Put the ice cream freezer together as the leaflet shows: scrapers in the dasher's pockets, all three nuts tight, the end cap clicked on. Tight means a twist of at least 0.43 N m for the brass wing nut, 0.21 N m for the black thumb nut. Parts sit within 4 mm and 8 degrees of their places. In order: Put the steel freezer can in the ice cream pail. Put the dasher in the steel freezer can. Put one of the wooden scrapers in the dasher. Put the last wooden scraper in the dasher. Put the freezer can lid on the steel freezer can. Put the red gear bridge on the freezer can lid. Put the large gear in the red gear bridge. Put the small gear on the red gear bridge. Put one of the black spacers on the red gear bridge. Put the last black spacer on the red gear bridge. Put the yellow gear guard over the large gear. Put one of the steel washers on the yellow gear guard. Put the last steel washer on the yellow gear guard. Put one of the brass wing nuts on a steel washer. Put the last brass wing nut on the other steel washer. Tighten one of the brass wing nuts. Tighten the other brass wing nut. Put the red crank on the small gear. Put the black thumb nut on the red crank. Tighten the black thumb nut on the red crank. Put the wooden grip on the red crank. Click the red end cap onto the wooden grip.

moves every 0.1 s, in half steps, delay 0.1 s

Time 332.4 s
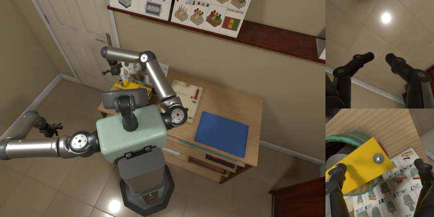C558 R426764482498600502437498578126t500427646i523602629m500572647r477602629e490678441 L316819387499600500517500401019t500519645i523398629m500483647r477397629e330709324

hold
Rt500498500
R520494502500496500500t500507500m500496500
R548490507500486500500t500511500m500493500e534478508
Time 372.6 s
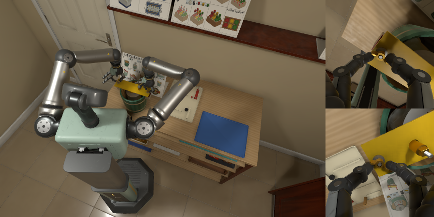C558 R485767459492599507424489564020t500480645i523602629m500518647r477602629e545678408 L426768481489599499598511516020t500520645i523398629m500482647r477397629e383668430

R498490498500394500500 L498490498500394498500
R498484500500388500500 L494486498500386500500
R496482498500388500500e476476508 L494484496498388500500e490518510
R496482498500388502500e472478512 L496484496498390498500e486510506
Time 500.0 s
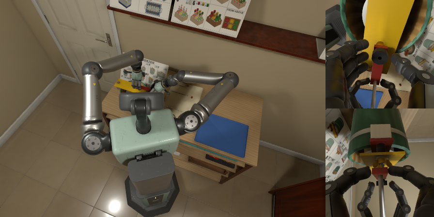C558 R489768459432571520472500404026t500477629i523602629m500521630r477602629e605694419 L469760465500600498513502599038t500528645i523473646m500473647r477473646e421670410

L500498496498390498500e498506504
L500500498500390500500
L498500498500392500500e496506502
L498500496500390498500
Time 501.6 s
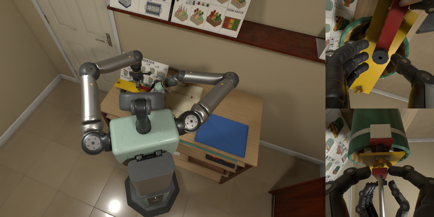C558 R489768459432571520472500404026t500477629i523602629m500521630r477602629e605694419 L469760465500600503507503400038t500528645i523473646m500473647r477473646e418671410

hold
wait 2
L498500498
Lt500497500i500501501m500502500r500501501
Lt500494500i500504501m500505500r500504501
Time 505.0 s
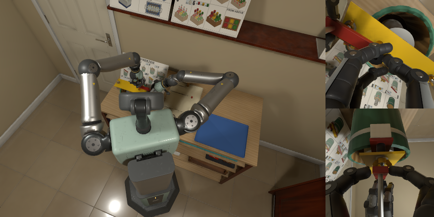C558 R489768459432571520472500404026t500477629i523602629m500521630r477602629e605694419 L468761465503600500400503504021t500513643i523510639m500474648r477510639e423660404

R500496496 L500496498502592500500e522494498
L500496496502556500500t500477488i500501500m500532488r500501500
hold
Rm500499500 L498496496500502502500
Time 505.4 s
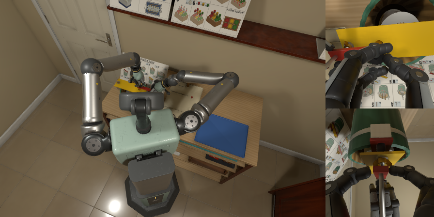C558 R489767459432571520472500404027t500477629i523602629m500522631r477602629e606694419 L468760465503600499416503554021t500514643i523511639m500475648r477510639e425658403

hold
hold
hold
hold
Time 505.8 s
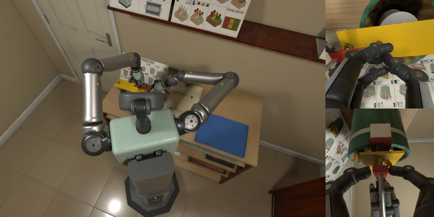C558 R489767459432571520472500404026t500477629i523602629m500521631r477602629e605694419 L468760465502600498416503554021t500513643i523511639m500475648r477511639e426659404

L500496496502522500500e500510506
L500496496502544500500
L500496496500552502500e514502502
L500496496502552502500e512506506
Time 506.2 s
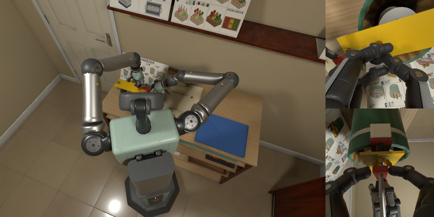C558 R489767459432571520472500404026t500477629i523602629m500521631r477602629e605694419 L468760465502600498433503574021t500513643i523511639m500475648r477511639e426659404

L500496498502552500500
L500496498502552500500e508506506
L500496498502550502500i500501500m500533487r500501500
R498498498 L500496498502550502500e508508506
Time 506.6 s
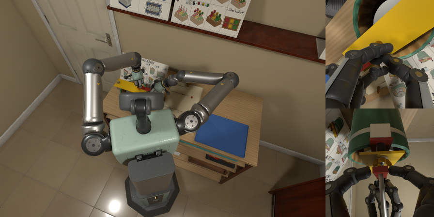C558 R489767459432571520472500404026t500477629i523602629m500521631r477602629e605694419 L468760465501600497467503594021t500513643i523511639m500474648r477511639e427659404

L500496496502552500500
L500496498502552500500e508502502
L500496498502552502500
L500496498502550500500e508506504
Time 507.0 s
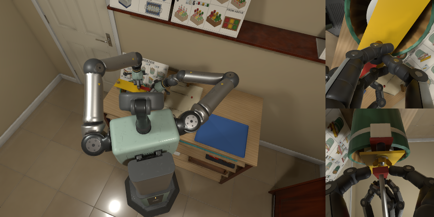C558 R489767459432571520472500404026t500477629i523602629m500521631r477602629e605694419 L469760465500600497507503600021t500513643i523512639m500474648r477512639e429659404

L500496496502550500500e502508504
L498496498502552500500e504508506
L498496498502552500500
L500496496502552500500e508500500
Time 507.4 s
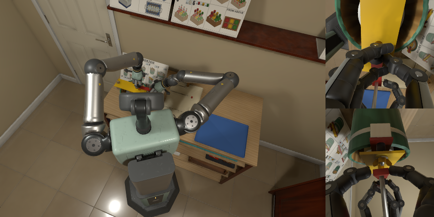C558 R489767459432571520472500404026t500477629i523602629m500521631r477602629e605694419 L469760465499600497544503590021t500513643i523512639m500474648r477512639e429660405

L500496496502552500500e506502502
L500496496502552500500
L500496496502550500500t500478489m500534486e506500502
L500496496502552500500e500506504
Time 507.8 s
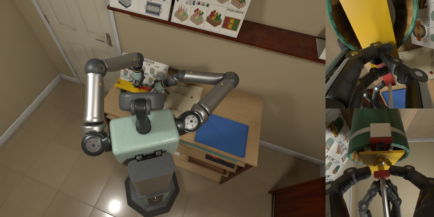C558 R489767459432571520472500404027t500477629i523602629m500522631r477602629e605694419 L469760465498600498575503566021t500513643i523512639m500474648r477512639e430659404

R498498498 L500498496500552500500
L498498496500550500500e504500500
Rm500498499 L498496496502538500500
Rm500497499 L498496496502524498500e496504504
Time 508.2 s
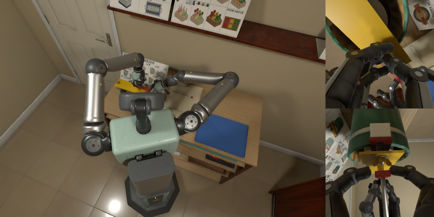C558 R489767459432571520472500404028t500477629i523602629m500523631r477602629e605694419 L469760465497600499592503539021t500513644i523512639m500475648r477512639e430659404

L498496496500520498500
R498498498 L498498498500492500500e508502502
Rm500496498 L498498498
Rm500496498
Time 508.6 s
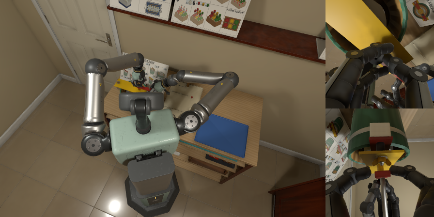C558 R489767459432571520472500404027t500477629i523602629m500522631r477602629e605694419 L469761465497600499593503537021t500513644i523512639m500475648r477512639e430659404

L498498496
Rm500497499
L498498496500510500500
L498498496500528500500e498508504
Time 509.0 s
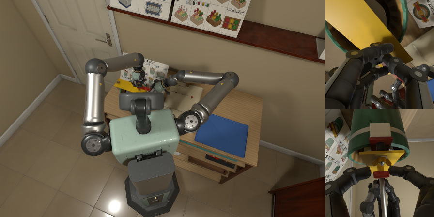C558 R489767459432571520472500404026t500477629i523602629m500521630r477602629e605694419 L469761465497600499594503534021t500513644i523512639m500475648r477512639e430659404

L500498496500530500500
L498498496500516500500
hold
Li500501500m500535486r500501500
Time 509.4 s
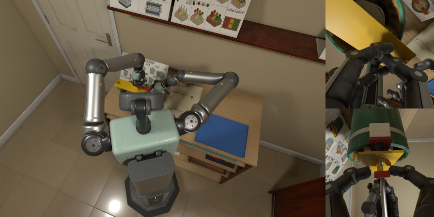C558 R489767459432571520472500404027t500477629i523602629m500522631r477602629e605694419 L470761465496600499597504522021t500513644i523512639m500475648r477512639e430660404

hold
Rt500496500m500501499 Lt500488495m500519495
Rt500495500m500503499 Lt500499500i500499500m500501500r500499500
Rm500503499 Lt500501500m500499500
Li500498500r500498500
Rm500501499 Lt500500499i500498500m500500499r500498500
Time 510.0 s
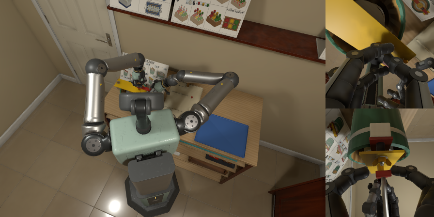C558 R489767459432571520472500404034t500473629i523602629m500525630r477602629e605694419 L470760465496600499598504522025t500515645i523512639m500473648r477512639e430659404

Rm500501500 Lt500500499i500497500m500499499r500497500
Rm500501501 Lt500504499i500494501m500496499r500494501
Lt500510500i500482505m500493500r500482505
Lt500515500i500478506m500492500r500478506
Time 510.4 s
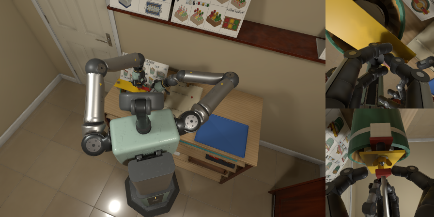C558 R489767459432571520472500404036t500472629i523602629m500526630r477602629e605694419 L470761465497600499598504521030t500518644i523508639m500471647r477508639e430659404

Lt500515500i500475505m500492499r500475505
Lt500508501i500478504m500496500r500478504
Lt500502500i500483502r500484502
Lt500498500m500501500r500490501
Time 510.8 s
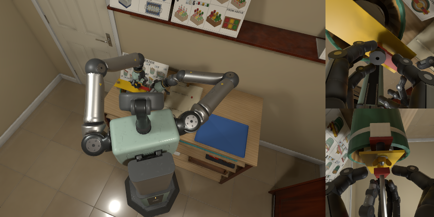C558 R489767459432571520472500404037t500472629i523602629m500526631r477602629e605694419 L469760465497600499598504521051t500532645i523481646m500463647r477480646e430659404

Lt500497500m500503499
hold
Lm500503500
Lm500503500
Lm500504500
hold
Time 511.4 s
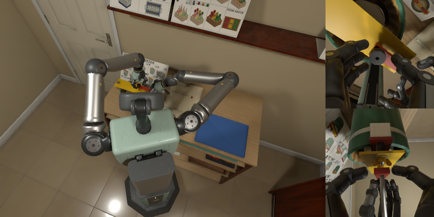C558 R489767459432571520472500404037t500472629i523602629m500526631r477602629e605694419 L469760465497600499598504521044t500529645i523473646m500467646r477473646e430659404

R510488494 L496482494m500503500
R532470492500496498500 L494452492m500503500
R556468503498486492500 L474444480502496498500m500503500
R576486525496472482500 L442458461502490498500m500503500
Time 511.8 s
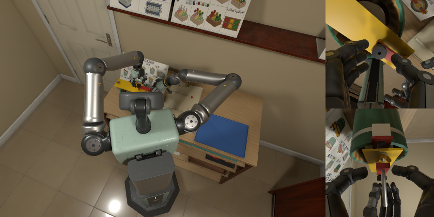C558 R496763459433572516477500403037t500472629i523602629m500526631r477602629e610694414 L467753463497600500597503523040t500529645i523473646m500471646r477473646e427655401

R581506545496462476500e482476512 L413484453500486498500
R573524557496460474500e462474534 L403516455498484498500
R565538563498460474500e447482551 L405536459498486500500
R567544565500458472500e435482559 L407544459500486500500e414522487
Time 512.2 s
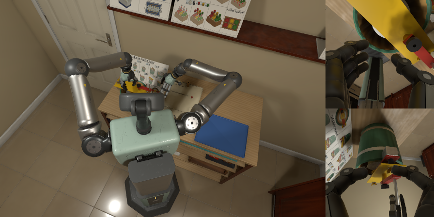C558 R513768471446584497506500400037t500472629i523602629m500526631r477602629e604689419 L448755454498600499594502533038t500529645i523473646m500473646r477473646e408652395

R569546561504458474500e427488561 L411544457500486500500e404536489
R565546559506458474500e425498559 L411546455500486500500e402548489
R563548557508458474500e419504559 L411546457500484500500e410548483
R561548555510460474500e421512553 L411546457500484500500e416552477
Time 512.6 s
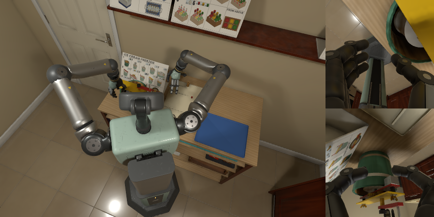C558 R529778485466593486537499407037t500472629i523602629m500526631r477602629e589688431 L428765445499600500590501544038t500529645i523473646m500473646r477473646e386661391

R563548555512460476500e425514545 L413544457500486500500e414558471
R567552557514458476500e429522541 L411546455500486500500e416560465
R565550555516458476500e438526533 L411544455500486500500
R567552553518460478500e448534527 L411544453500486500500e435548451
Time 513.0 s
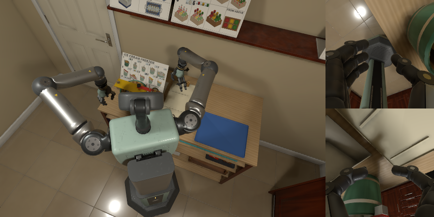C558 R543790498486598487564499423037t500472629i523602629m500526631r477602629e576692439 L409776436499600500585501553038t500529645i523473646m500473646r477473646e367672382

R567552553520460480500e462542520 L413542453500486500500e435554447
R569554553522458482500e478550514 L413542451500486500500
R567552551522458484500e490552508 L417538455500486500500
R571554551522460484500e500558504 L423538457500486500500e459546447
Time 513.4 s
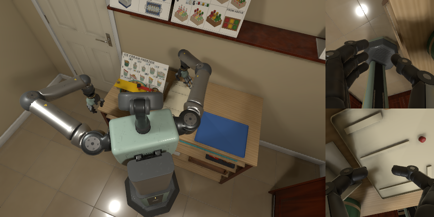C558 R558801510502600500584498446037t500472629i523602629m500526631r477602629e572702441 L390785426500600500578500562038t500529645i523473646m500473646r477473646e354683368

R569554551524460486500e508554500 L440530467500490500500e467546456
R565552547524462490500 L464518478500494500500
R548538537518470494500 L484506488
R530524522512482496500
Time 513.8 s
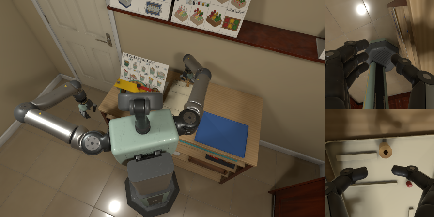C558 R571812521507598516595498470037t500472629i523602629m500526631r477602629e575710441 L380790421501600500575500566038t500529645i523473646m500473646r477473646e349689361

R516512510508492496500
hold
hold
hold
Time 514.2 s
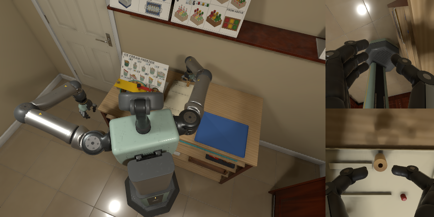C558 R573813522508598519596497473037t500472629i523602629m500526631r477602629e576711440 L380790421501600500575500566038t500529645i523473646m500473646r477473646e349689361

hold
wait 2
R502498496 L502498500
hold
hold
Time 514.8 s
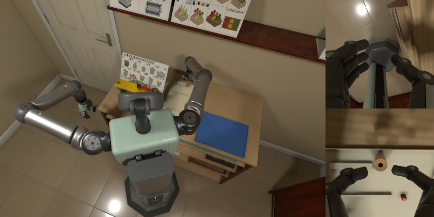C558 R574813522508598519596497473037t500472629i523602629m500526631r477602629e576711440 L381790422500600500575500566038t500529645i523473646m500473646r477473646e349689361

hold
R504510496
R506520496
R504524496
R502524496
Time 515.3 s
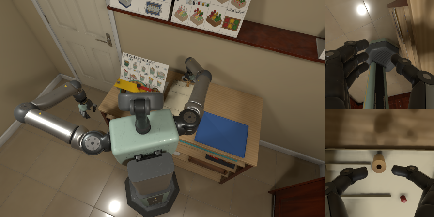C558 R574816522508598519596497473037t500472629i523602629m500526631r477602629e575714440 L381790422501600500575500566038t500529645i523473646m500473646r477473646e349689361

R502524496
R500522496
R500512498
hold
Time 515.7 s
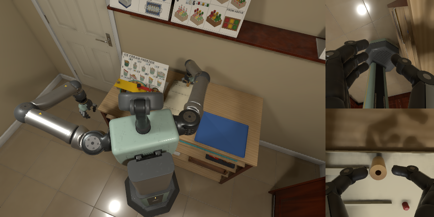C558 R575821522508598519596497473037t500472629i523602629m500526631r477602629e574717441 L381790422501600500575500566038t500529645i523473646m500473646r477473646e349689361

R500498496
hold
R500498496t500503500m500498500
Rt500506500m500495500
R500498496500500502500t500509500m500491500
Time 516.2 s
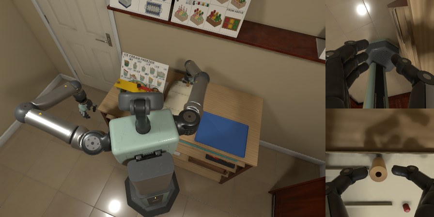C558 R574822522508598519596497473035t500473629i523602629m500526631r477602629e573717441 L381790422501600500575500566038t500529645i523473646m500473646r477473646e349689361

Rt500504500m500496500
Rt500501499i500498502m500497499r500498502
Rt500502498i500495504m500495497r500495504
Ri500494505m500494497r500494505
